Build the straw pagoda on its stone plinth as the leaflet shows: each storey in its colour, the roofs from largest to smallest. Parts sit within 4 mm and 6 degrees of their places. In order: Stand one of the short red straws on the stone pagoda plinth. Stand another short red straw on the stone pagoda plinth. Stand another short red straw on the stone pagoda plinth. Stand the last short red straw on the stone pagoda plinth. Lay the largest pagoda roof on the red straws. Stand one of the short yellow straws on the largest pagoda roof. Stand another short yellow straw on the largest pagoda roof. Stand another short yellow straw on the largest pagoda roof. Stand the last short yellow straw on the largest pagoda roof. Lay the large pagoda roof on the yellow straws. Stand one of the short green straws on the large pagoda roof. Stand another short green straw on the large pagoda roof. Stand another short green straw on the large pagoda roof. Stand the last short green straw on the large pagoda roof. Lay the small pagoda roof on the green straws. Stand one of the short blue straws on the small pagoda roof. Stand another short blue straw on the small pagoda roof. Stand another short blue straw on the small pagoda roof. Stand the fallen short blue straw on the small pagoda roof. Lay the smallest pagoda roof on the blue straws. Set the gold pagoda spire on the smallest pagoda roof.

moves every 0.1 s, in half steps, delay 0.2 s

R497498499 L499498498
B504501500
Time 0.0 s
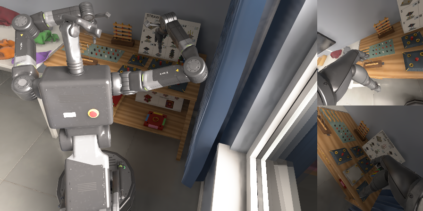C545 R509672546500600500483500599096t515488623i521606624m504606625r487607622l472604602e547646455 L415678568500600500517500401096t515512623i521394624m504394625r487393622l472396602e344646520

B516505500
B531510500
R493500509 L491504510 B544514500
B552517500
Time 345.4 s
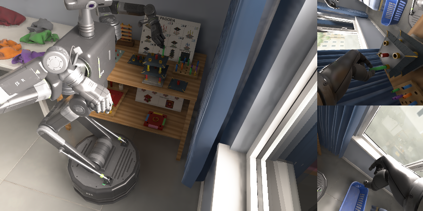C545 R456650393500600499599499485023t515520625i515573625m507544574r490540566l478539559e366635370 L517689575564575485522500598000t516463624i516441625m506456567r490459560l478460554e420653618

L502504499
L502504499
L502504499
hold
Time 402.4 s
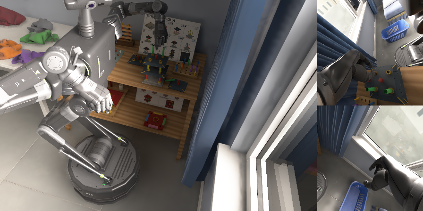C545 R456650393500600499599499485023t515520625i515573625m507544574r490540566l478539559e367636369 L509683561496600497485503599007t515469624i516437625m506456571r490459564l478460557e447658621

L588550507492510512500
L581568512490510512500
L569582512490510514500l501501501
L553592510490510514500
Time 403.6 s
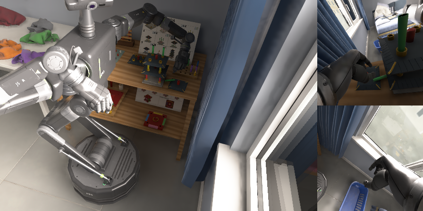C545 R456650393501600499599499485023t515520625i515573625m507544574r490540566l478539559e367636370 L539727564467592481501520598009t515470624i515436625m506456574r490460566l479461560e492655607

L501520497
L500508500500500500500
hold
L502498499
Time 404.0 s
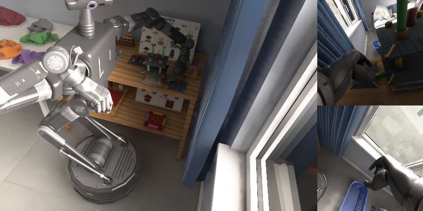C545 R456650393500600499599500485023t515520625i515573625m507544574r490540566l478539559e366636370 L539736564465591480502522598009t515470624i515436625m506456574r490460566l479461560e495660604

hold
L501504497501500502500
L497518499501502502500
L495532498501504502500e505524492
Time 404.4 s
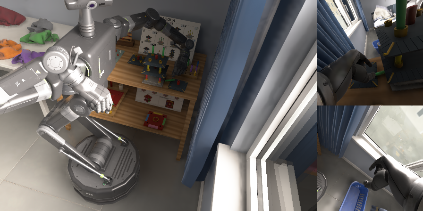C545 R456650393500600499599499485023t515520625i515573625m507544574r490540566l478539559e366636370 L538736564465591480502522597009t515470624i515436625m506456574r490460566l479461560e495660604

L497536497501504502500e505534492
L497534499
L500524500
L500514500
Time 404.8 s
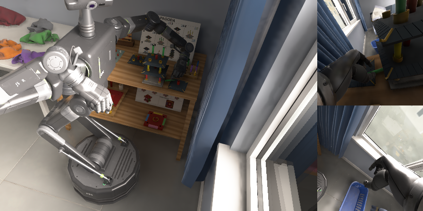C545 R456651393500600499599499485023t515520625i515573625m507544574r490540566l478539559e366636370 L537742564463591481504522598009t515470624i515436625m506456574r490460566l479461560e496664603

L500510500
hold
hold
L501502497t499500500i500501500
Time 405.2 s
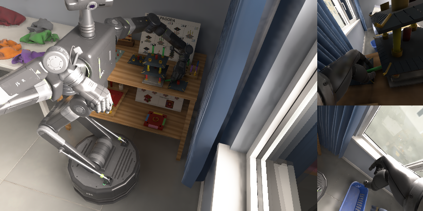C545 R456650393500600499599499485023t515520625i515573625m507544574r490540566l478539559e367636370 L537745564463591481504522597008t516469624i515436625m506456574r490460566l479461560e497667602

Lt499496500i500504500
hold
Lt500496500i501505500
Lt500496500i501505500
Lt500496500i501505500
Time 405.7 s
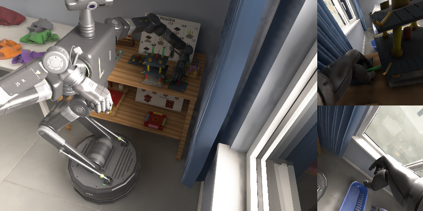C545 R456650393500600499599500485023t515520625i515573625m507544574r490540566l478539559e367636370 L537746564463591481504522598004t515466624i515439626m506456574r490460566l479461560e497667602

Lt500498499i500503499
Lt501494498i501507497m500500498r500499498l500499498
L502500499m500500497r500500497l501500497
Lt501492498i501507498m500500497r500500497l501500497
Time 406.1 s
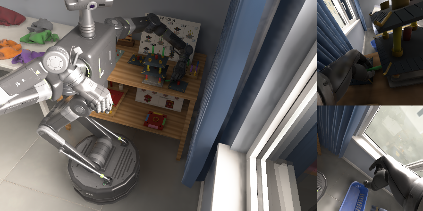C545 R456650393500600499599499485023t515520625i515573625m507544574r490540566l478539559e367636370 L537746563463591481504522597001t515465625i516441626m506456574r490460566l479461560e497667602

Lm500500497r500500497l501500497
Lm500500497r500500497
Lm500500497r500500497l500500498
hold
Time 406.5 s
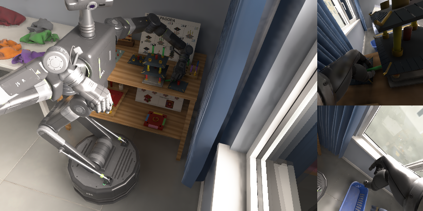C545 R456650393500600499599499485023t515520625i515573625m507544574r490540566l478539559e367636370 L537746564463591481504522598001t515465624i516442625m506456571r490460563l479461556e497667602

Lm500500497r500499498l500499498
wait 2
L504496499m500500498r500499499l500499499
L506490498
L507484497
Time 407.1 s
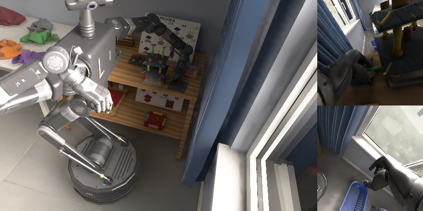C545 R456650393500600499599499485023t515520625i515573625m507544574r490540566l478539559e367636370 L537746564463591481504522598001t515465624i516442626m506456566r490459559l479460553e497667602

L509480496r499499499
L513474495
L517472494
L519472495
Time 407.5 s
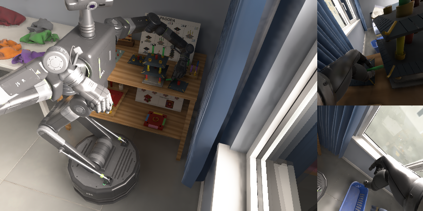C545 R456650393500600499599499485023t515520625i515573625m507544574r490540566l478539559e367636370 L539742563463591481504522598001t515465624i516442626m506456565r490458558l478459552e497666602

L518476496
L511484496
L506494498
hold
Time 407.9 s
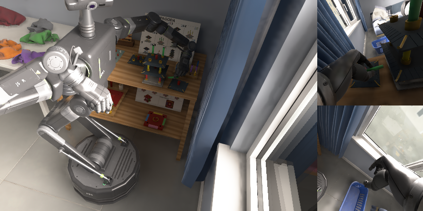C545 R456650393500600499599500485023t515520625i515573625m507544574r490540566l478539559e367636370 L542737562463591481504522597001t515465624i516442626m506456565r490458558l478459552e498665601

hold
L505492496498500494500
L509482495497502486500
L511470494494504479500
L511462494493504475500
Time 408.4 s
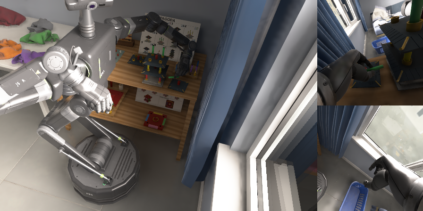C545 R456650393500600499599500485023t515520625i515573625m507544574r490540566l478539559e367636370 L543737562464591481505522597001t515465624i516442626m506456565r490458558l478459552e498664601

L510454492491504471500
L510450492492506467500
L505448492491506465500
L503448490491506465500
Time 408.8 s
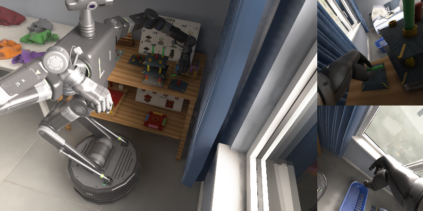C545 R456650393500600499599500485023t515520625i515573625m507544574r490540566l478539559e367636370 L545729561480595477511525596001t515465624i516442626m506456565r490458558l478459552e493661606

L497448493491504465500
L493448494491504465500
L487448494490506467500
L483448494490506467500
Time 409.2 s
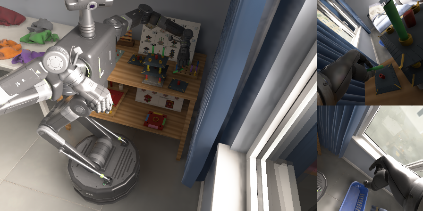C545 R456650393500600499599500485023t515520625i515573625m507544574r490540566l478539559e367636370 L546719559504596472522526594001t515464624i516442626m506456565r490458558l478459552e483656612

L477446496491504465500
L471444498491504465500
L463446499492504467500
L459446498492504467500
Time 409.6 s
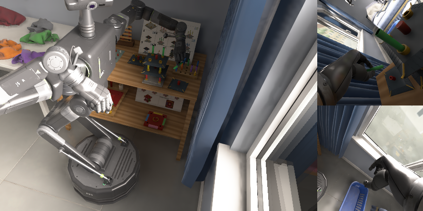C545 R456650393500600499599500485023t515520625i515573625m507544574r490540566l478539559e367636369 L544708558527590466532525591001t515464624i516442626m506456565r490458558l478459552e471653617

L450446498493504464500
L444450500493506464500
L432452502494506466500e393492504
Re495496504 L423454506494504466500e383500497
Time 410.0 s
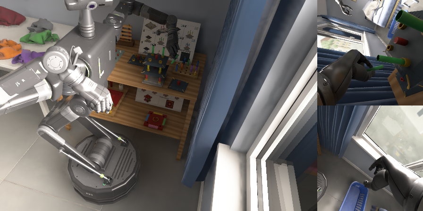C545 R456650393500600499599500485023t515520625i515573625m507544574r490540566l478539559e367636369 L535696557547579460540521589001t515464624i516442626m506456565r490458558l478459552e455648621

L415460507495504470500e374516488
L409470509496504472500e371542476
L408490511499502475500e372574461
L411504512500500478500e378574448
